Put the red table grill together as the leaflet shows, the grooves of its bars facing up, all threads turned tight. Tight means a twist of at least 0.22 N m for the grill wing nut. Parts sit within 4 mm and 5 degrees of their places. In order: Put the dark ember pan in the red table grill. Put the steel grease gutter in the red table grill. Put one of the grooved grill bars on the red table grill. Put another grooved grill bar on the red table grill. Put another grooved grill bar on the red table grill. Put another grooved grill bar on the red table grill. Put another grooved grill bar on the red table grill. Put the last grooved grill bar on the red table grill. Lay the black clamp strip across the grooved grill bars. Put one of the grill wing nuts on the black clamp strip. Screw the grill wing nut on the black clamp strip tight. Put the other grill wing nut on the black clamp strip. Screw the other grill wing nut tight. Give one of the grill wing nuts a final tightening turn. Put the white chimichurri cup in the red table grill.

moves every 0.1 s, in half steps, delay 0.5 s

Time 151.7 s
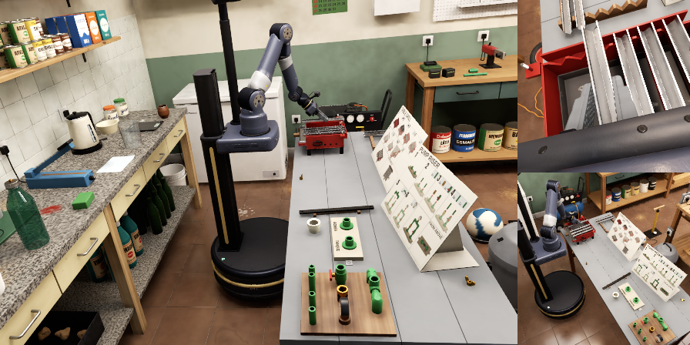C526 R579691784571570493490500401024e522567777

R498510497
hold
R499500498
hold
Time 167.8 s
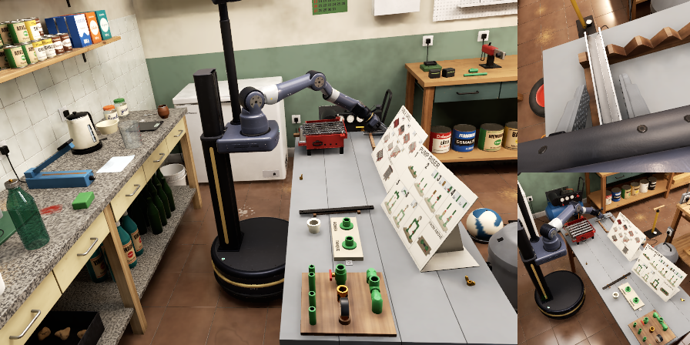C526 R669721794576564489485500401040e562631775

hold
R499498498
hold
hold
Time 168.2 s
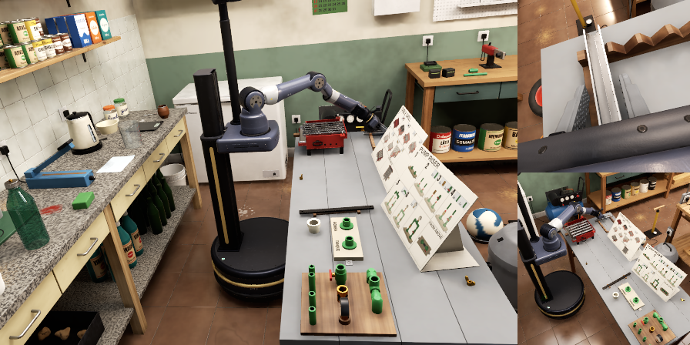C526 R669721794576564489485500401040e562632775

hold
hold
R499490498
R499480498
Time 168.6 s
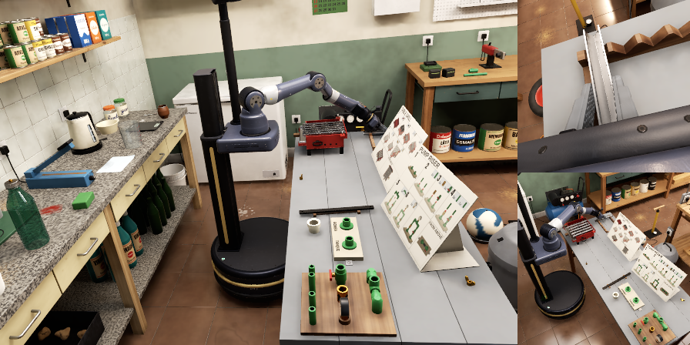C526 R669721794576564489485500401024e562632775

R499462498
R496450498
R487438499
R475428503
R456420504
R439420504
R429422507
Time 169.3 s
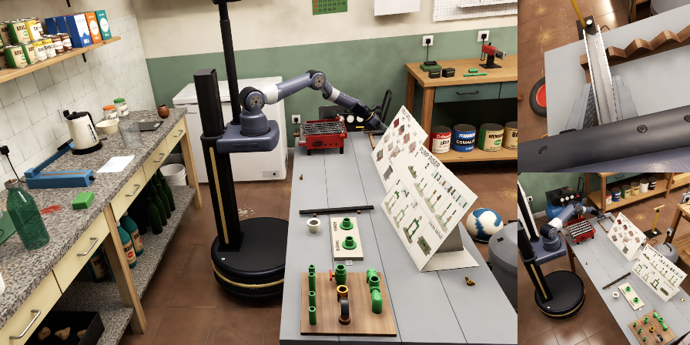C526 R669718794576564489485500401024e561629775

R421424507500498500500
R414432507
R409438506
R404448507
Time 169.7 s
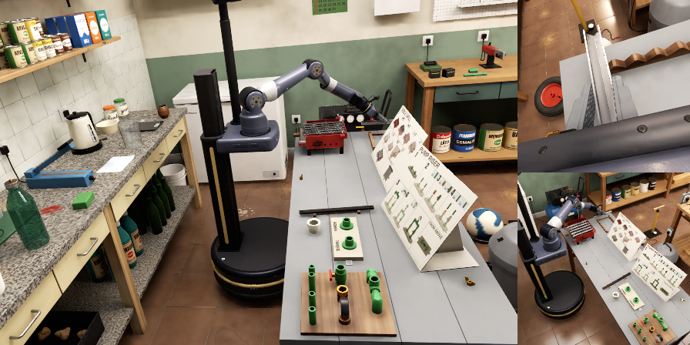C526 R664703794576564489485500401024e558613775

R400456508
R395466508498498501500
R393476508
R393490508
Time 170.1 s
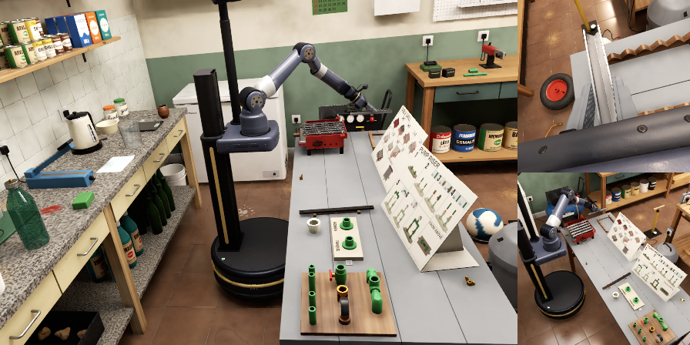C526 R647687796576564490486500401024e548591775

R391500509501500502500
R394514510501498502500
R398528509
R404542507
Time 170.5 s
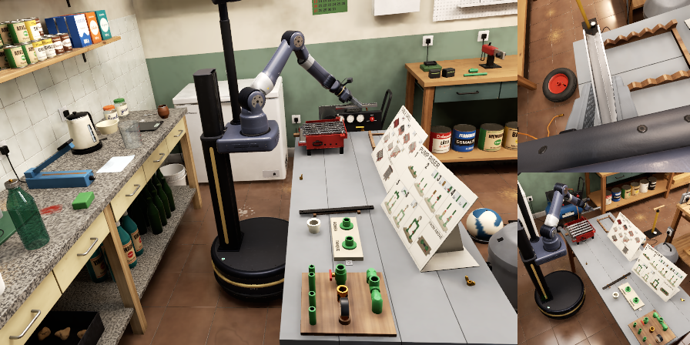C526 R626678798576564490487500401024e534576775

R410548505
R426546504
R448536503500498500500
R473520500
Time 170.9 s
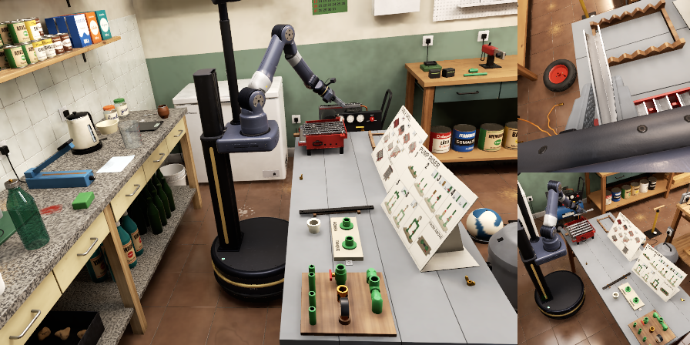C526 R603678800576564491488500401024e524569778

hold
R499500498
hold
hold
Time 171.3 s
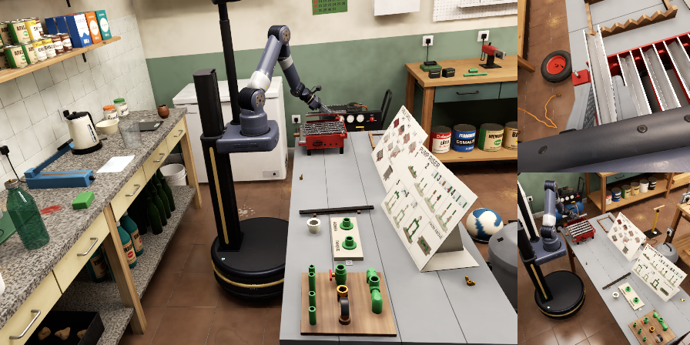C526 R585688802576564491488500401024e520571786

R497508500
R496518498
R496526498502500499500
R498530497
R499528498
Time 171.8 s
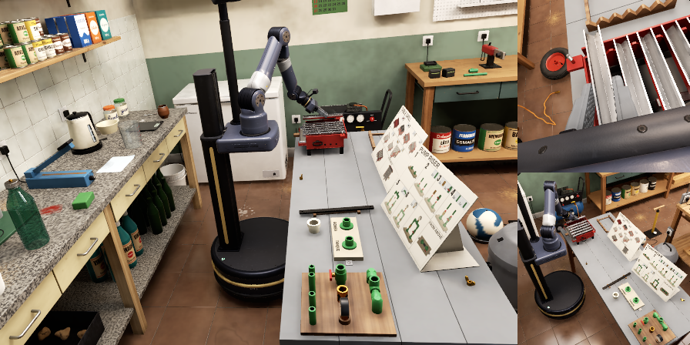C526 R582691803576564492489500401024e520572788

R499520498
R498510497
R499502498
hold
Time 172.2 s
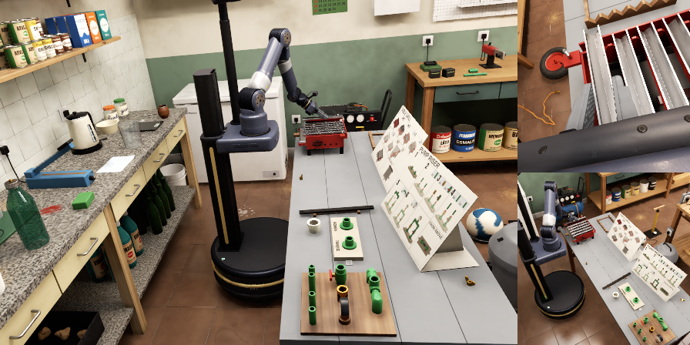C526 R581694803576564492489501401024e521575790

hold
R499500498500500500510
R499500498500500500505
hold
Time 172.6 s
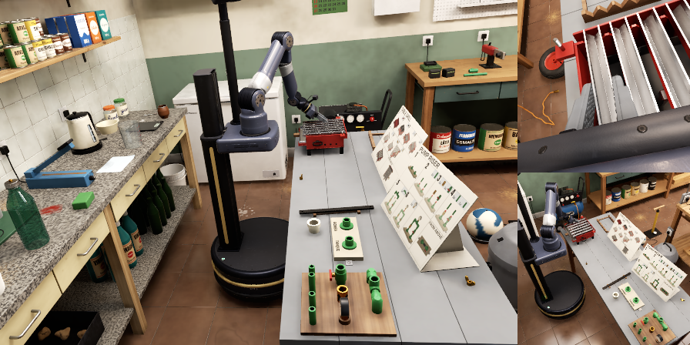C526 R581699803576564492489501401024e524579793

hold
hold
hold
R499492498
R496482498
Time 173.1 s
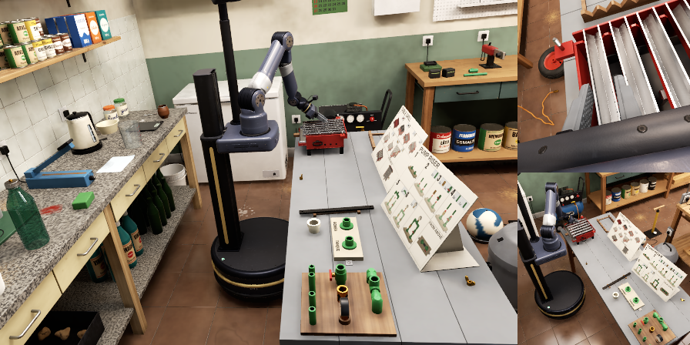C526 R581700802576564492489501401030e524580793

R494472499
R493464497
R493458493
R493452483500500503500
R499454457499502506500
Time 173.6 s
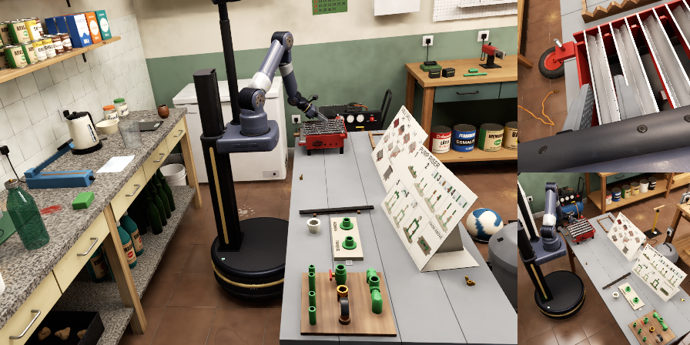C526 R581699803576564492489501401029e523579793

R503458429499504508500
R506462409498504511500
R509466400499502513507
R513468397501502512500
